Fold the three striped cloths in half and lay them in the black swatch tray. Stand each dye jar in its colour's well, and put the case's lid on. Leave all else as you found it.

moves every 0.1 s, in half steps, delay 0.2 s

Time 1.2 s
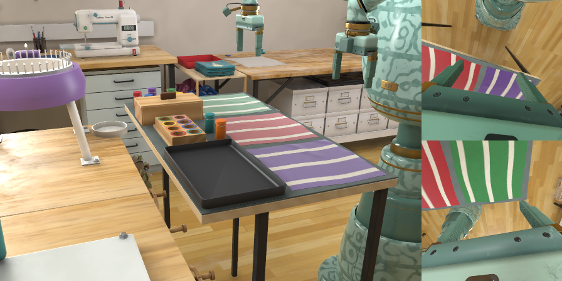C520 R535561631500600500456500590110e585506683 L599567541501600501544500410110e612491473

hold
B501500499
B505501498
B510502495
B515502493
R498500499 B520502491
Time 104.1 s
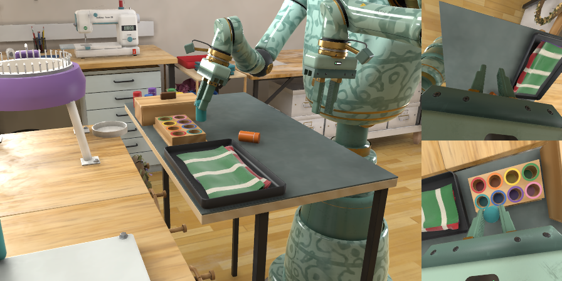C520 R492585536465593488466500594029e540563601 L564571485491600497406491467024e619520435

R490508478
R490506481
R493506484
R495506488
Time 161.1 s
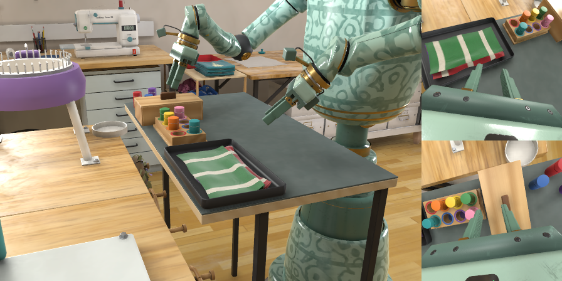C520 R470578580465593487466500594041e529556640 L533577493432571518526500597039e615510433

R481502554
R478504559
R474506561
R473508563
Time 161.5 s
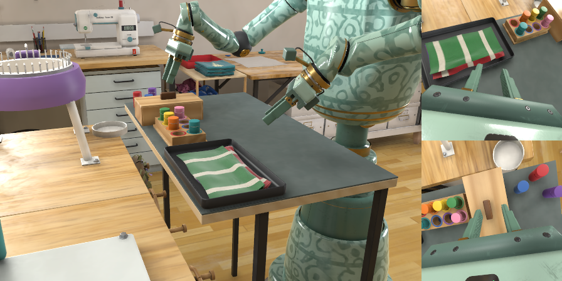C520 R465578591465593487466500594041e530554648 L533577493432571518526500597039e615510433

R474510566
R474512566e510496527
R472512565e510496522
R473514563e509494521
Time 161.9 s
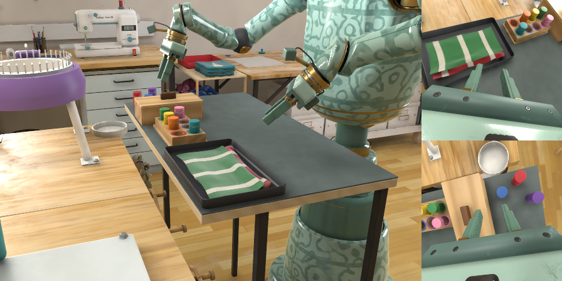C520 R459579605465593487466500594041e532553655 L533577493432571518526500597039e615510433

R474512561
R477514556
R480516551
R482516543
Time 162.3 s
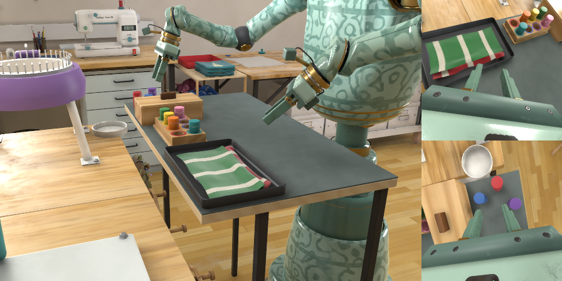C520 R453582619465593487466500594041e534551659 L533577493432571518526500597039e615510433

R486516533
R491514525
R496514516
R498518508
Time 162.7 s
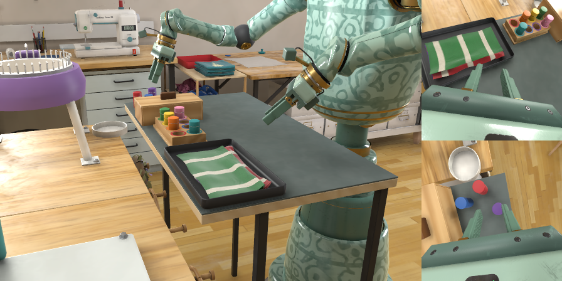C520 R450586628465593487466500594041e534550661 L533577493432571518526500597039e615510433

R499520502
R498522499
R498524499
R498524499
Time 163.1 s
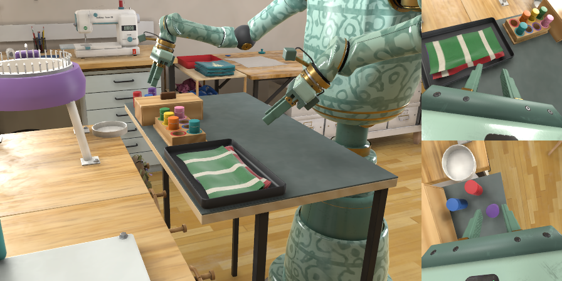C520 R449590629465593487466500594041e535552661 L533577493432571518526500597039e615510433

R499524497
R499520497
R498514499
hold
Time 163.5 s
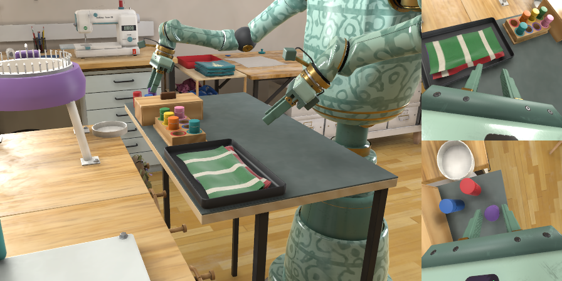C520 R448596629465593487466500594041e535553659 L533577493432571518526500597039e615510433

R500500500
hold
R500500500
R500500500500500500496
hold
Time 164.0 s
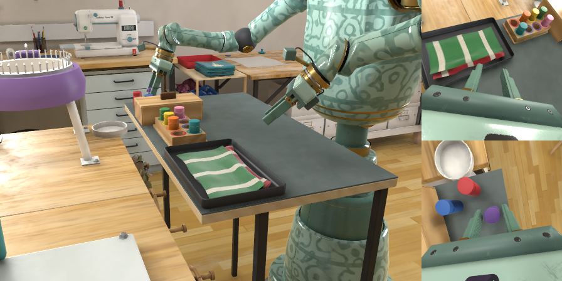C520 R448597629465593487466500594041e535553659 L533577493432571518526500597039e615510433

R502498501500500500496
hold
R499500502500500500496
hold
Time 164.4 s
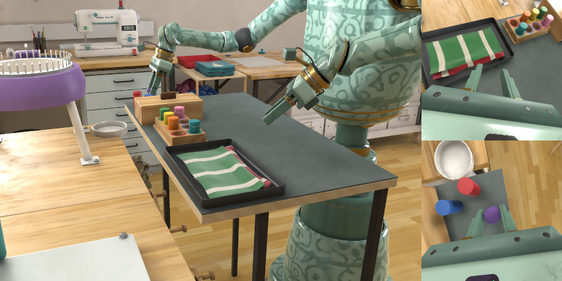C520 R448597629465593487466500594033e535553659 L533577493432571518526500597039e615510433

R500500500500500500496
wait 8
R500502500
hold
hold
R500488500
R500472500
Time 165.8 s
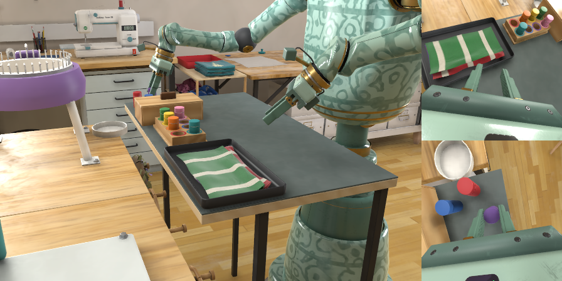C520 R448597629465593487466500594029e535553659 L533577493432571518526500597039e615510433

R500458500
R502454501
R502452501
R500454500
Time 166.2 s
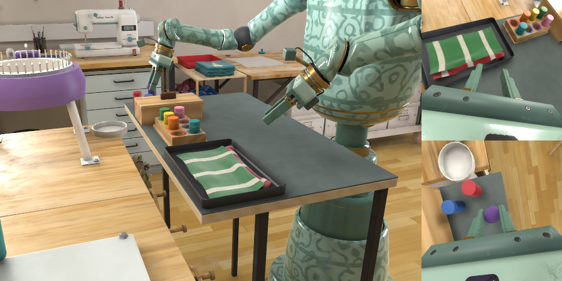C520 R448591629465593488466500594029e534551660 L533577493432571518526500597039e615510433

R500460500
R502466501
R503474495
R506480490
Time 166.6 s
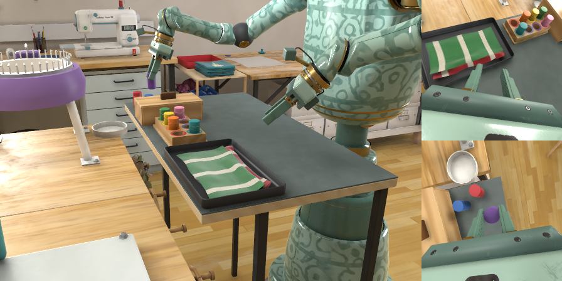C520 R448582629465593487466500594029e532548662 L533577493432571518526500597039e615510433

R509484480e496504491
R514486471
R519486463
R521486455
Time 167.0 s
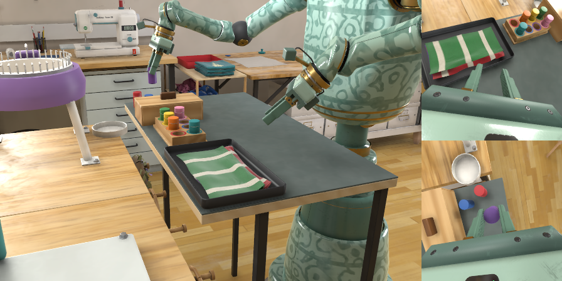C520 R449578626465593487466500594029e532548661 L533577493432571518526500597039e615510433

R524486447
R526486443
R527488440
R529490436
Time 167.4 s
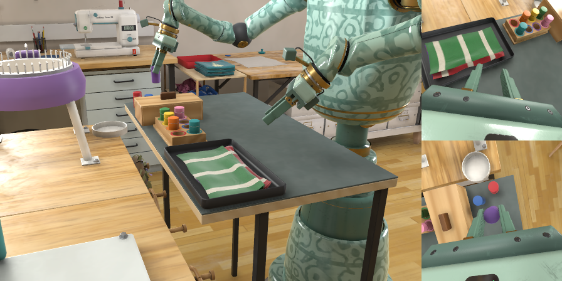C520 R454575615465593488466500594029e530549658 L533577493432571518526500597039e615510433

R530490434e491510467
R530492434500500500500e490512465
R529494436e490508465
R528494438
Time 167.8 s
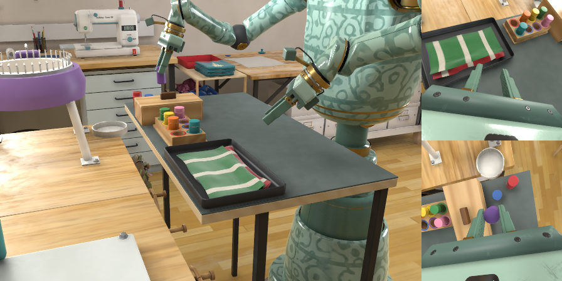C520 R460573601465593488466500594029e529551651 L533577493432571518526500597039e615510433

R527494440
R527496441
R524498442
R524502442
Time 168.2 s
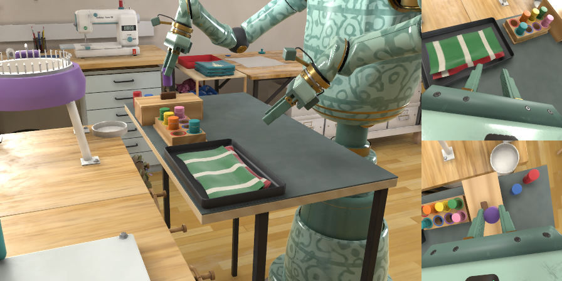C520 R466572589465593488467500594029e527552645 L533577493432571518526500597039e615510433

R526504439
R526504434e497510448
R524506433
R524510433
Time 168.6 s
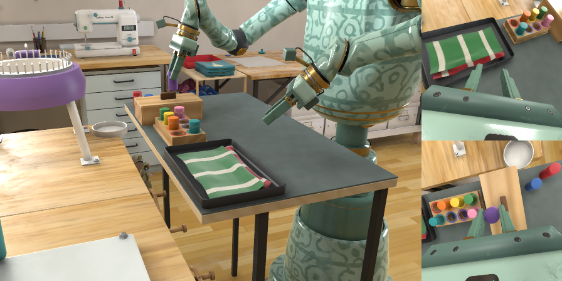C520 R472573574465593488467500594029e525553634 L533577493432571518526500597039e615510433

R523512435
R521512438
R518512448
R515514458
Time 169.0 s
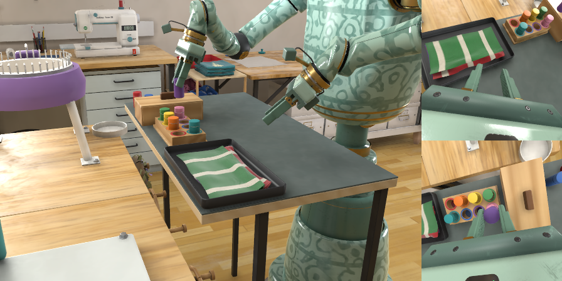C520 R476575561465593488467500594029e525554625 L533577493432571518526500597039e615510433

R511514469
R507516479
R504520493
R503524499
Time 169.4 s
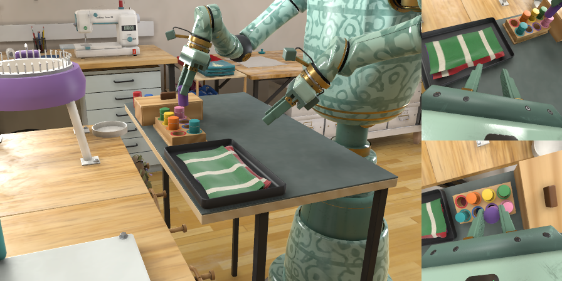C520 R479579551465593488467500594029e527555617 L533577493432571518526500597039e615510433

R502526501
R500528500
R500526500
R500520500
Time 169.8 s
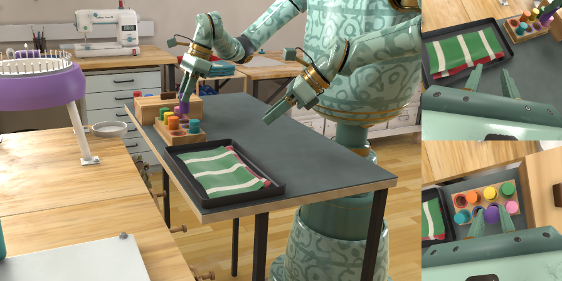C520 R480584550465593488466500594029e528557618 L533577493432571518526500597039e615510433

R502512501
hold
hold
hold
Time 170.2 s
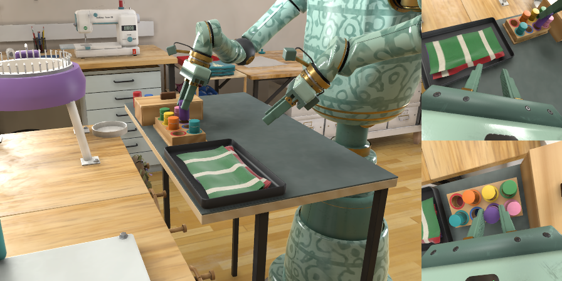C520 R480588550465593488467500594029e529558619 L533577493432571518526500597039e615510433

hold
R500502500
R500508500
R502512501
R501512503
R499514502
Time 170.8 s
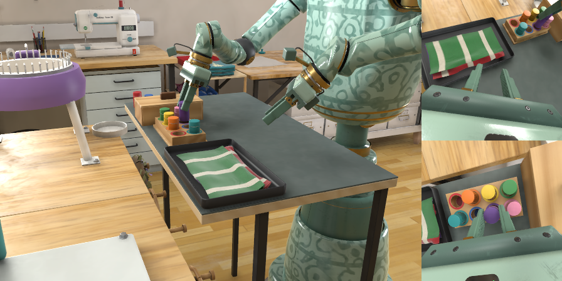C520 R480590550465593488467500594029e529558619 L533577493432571518526500597039e615510433

R500514500
R503514499
R502514501
R500512500
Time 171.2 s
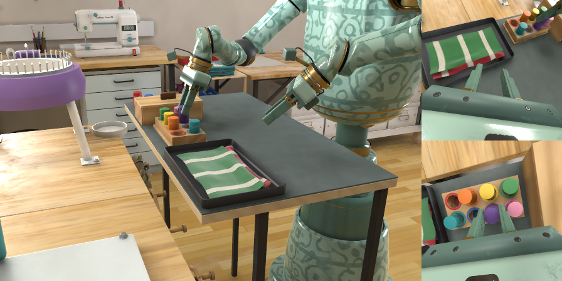C520 R480593550465593488467500594029e530559620 L533577493432571518526500597039e615510433

R500508500
R502504501
R502502501
R500502500
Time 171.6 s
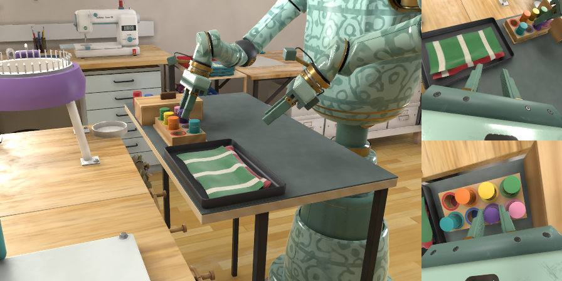C520 R480595550465593488467500594029e530559620 L533577493432571518526500597039e615510433

hold
hold
hold
hold
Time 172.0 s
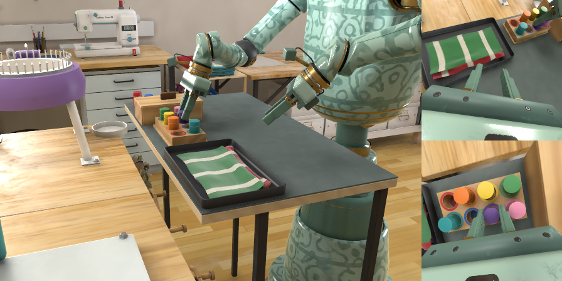C520 R480596550465593488467500594029e530559620 L533577493432571518526500597039e615510433

hold
R502496501
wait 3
R500500500500500500510
R500500500500500500506
hold
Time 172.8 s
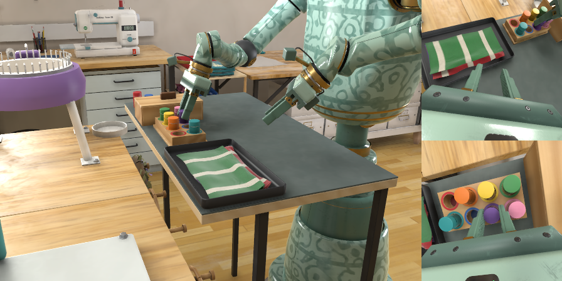C520 R480596551465593488467500594029e530559620 L533577493432571518526500597039e615510433

hold
R502498501
R502496501
R502490501
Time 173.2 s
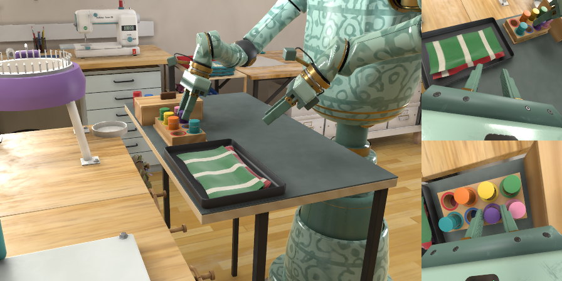C520 R480596550465593488466500594035e530559620 L533577493432571518526500597039e615510433

R502480501
R502470501
R503458502
R503462502
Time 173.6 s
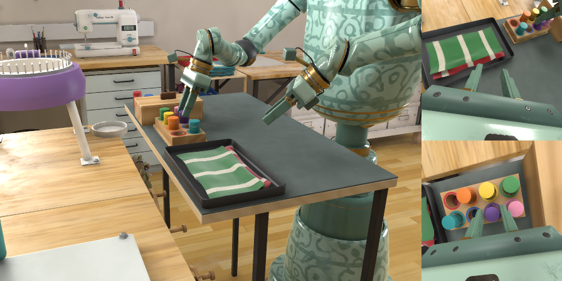C520 R480592551465593488466500594035e530559620 L533577493432571518526500597039e615510433

hold
hold
hold
hold
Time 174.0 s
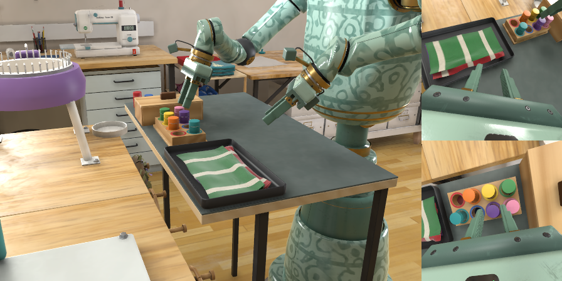C520 R480587551465593488466500594035e529558619 L533577493432571518526500597039e615510433

R495492513
R487484527
R480482539
R477482544500500500503
R472480549
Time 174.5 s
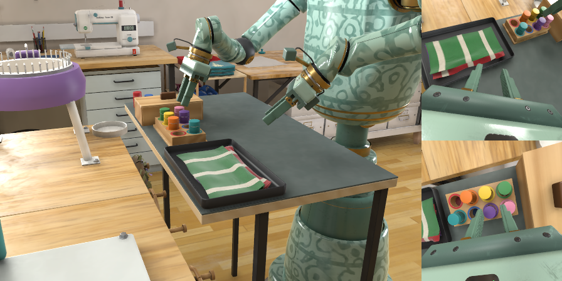C520 R478585554465593488466500594035e528557623 L533577493432571518526500597039e615510433

R470480552
R470482557
R470484557
R467484557
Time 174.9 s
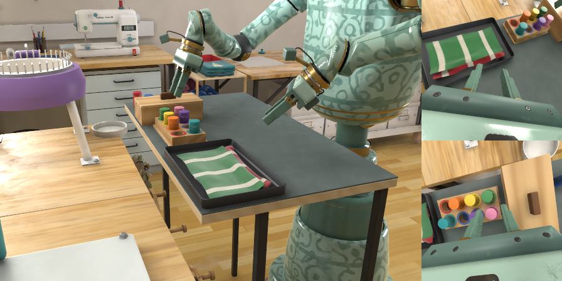C520 R472581565465593488466500594038e526555631 L533577493432571518526500597039e615510433

R467486557500500500503
R469492554
R471496550
R473500551
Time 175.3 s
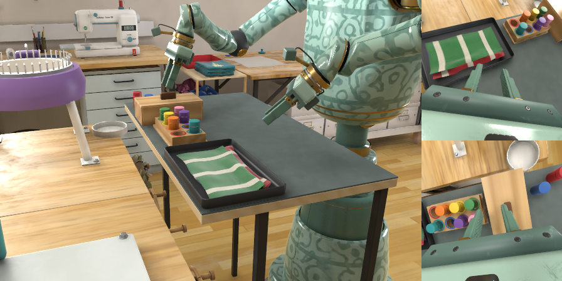C520 R465577578465593487466500594041e525552639 L533577493432571518526500597039e615510433

R473504551
R470510552
R469516554
R470520552
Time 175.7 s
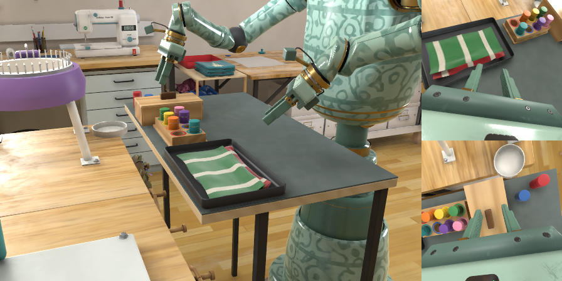C520 R459578589465593487466500594041e526550645 L533577493432571518526500597039e615510433

R471522550
R473524542
R476524537
R482524527
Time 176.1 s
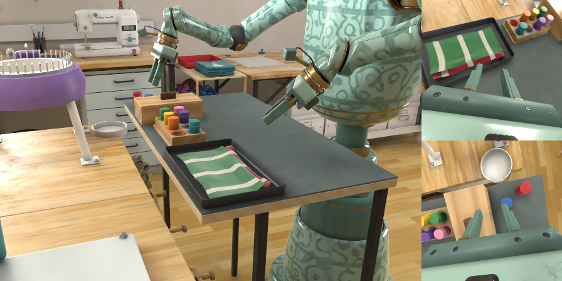C520 R453582599465593487466500594041e527550649 L533577493432571518526500597039e615510433

R490522517
R496522507
R497522501
R497524498
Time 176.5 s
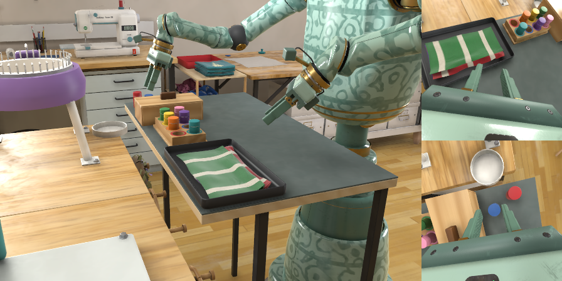C520 R449588606465593487466500594041e528550650 L533577493432571518526500597039e615510433

R498524499
R498524499
R498522499
R500518500
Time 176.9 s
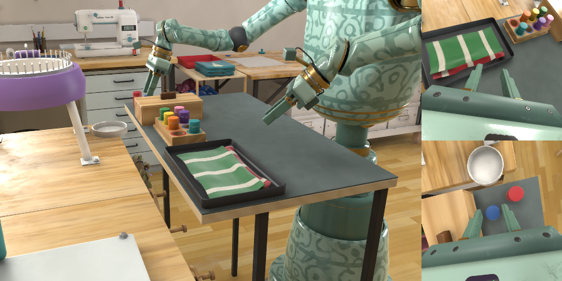C520 R448593606465593488466500594041e528551649 L533577493432571518526500597039e615510433

R501514498
hold
hold
hold
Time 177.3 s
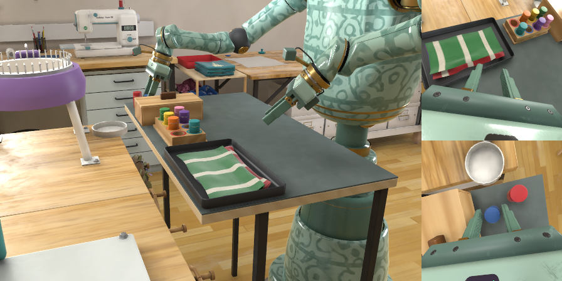C520 R448597605465593488466500594041e529553648 L533577493432571518526500597039e615510433

R499500502500500500496
hold
R499498502500500500496
R502498501
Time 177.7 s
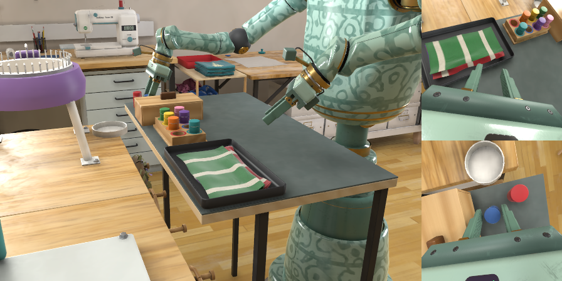C520 R448598605465593488466500594037e529553648 L533577493432571518526500597039e615510433

R502498501500500500496
hold
R500500500500500500496
hold
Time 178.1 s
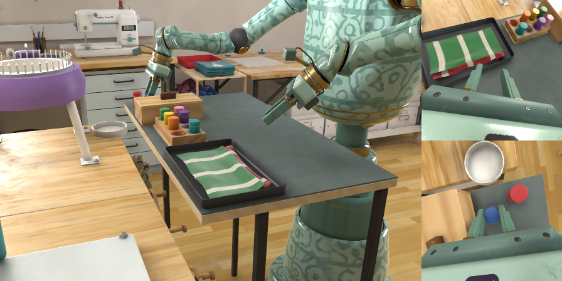C520 R448597606465593488466500594029e529553648 L533577493432571518526500597039e615510433

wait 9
R500488500
R500474500
R500460500
R502454501
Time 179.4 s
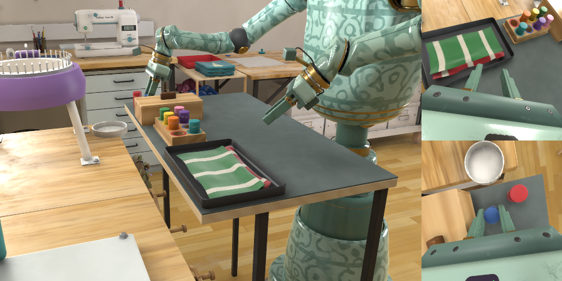C520 R447596605465593488466500594029e528552649 L533577493432571518526500597039e615510433

R501454503
R500454500
R500458500
R501464498
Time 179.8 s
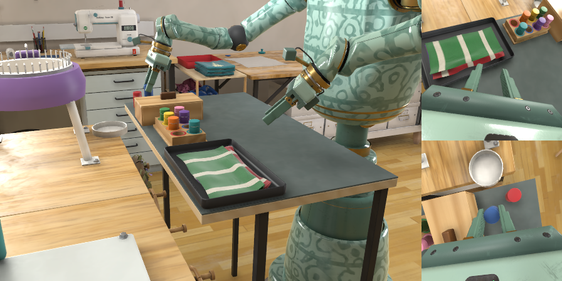C520 R448586606465593487466500594029e526549650 L533577493432571518526500597039e615510433

R505472496
R510474490
R517476478
R523478467
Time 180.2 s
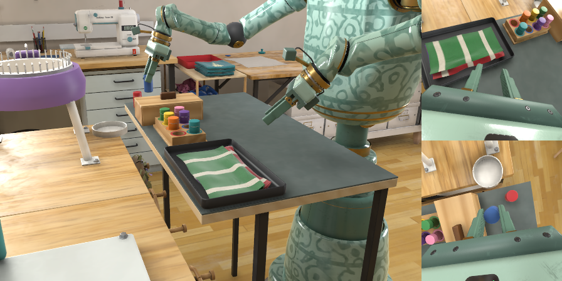C520 R448579605465593487466500594029e525547650 L533577493432571518526500597039e615510433

R531480458
R534482453e498508478
R534484448500500500500
R534488448
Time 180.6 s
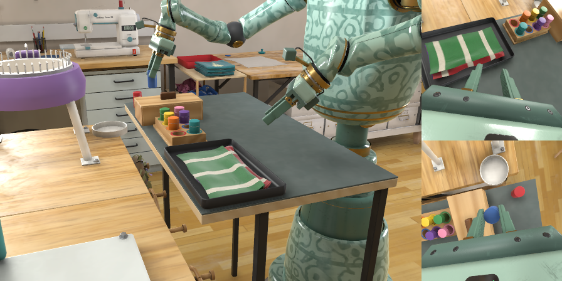C520 R454574597465593488467500594029e524548647 L533577493432571518526500597039e615510433

R532490447
R530492448
R529496450
R530500448
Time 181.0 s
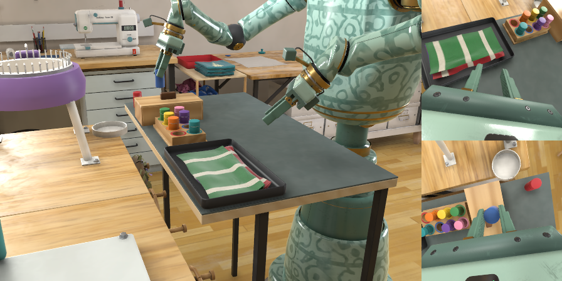C520 R461572585465593488467500594029e523549641 L533577493432571518526500597039e615510433

R529502445
R529502441
R531502437
R532504435
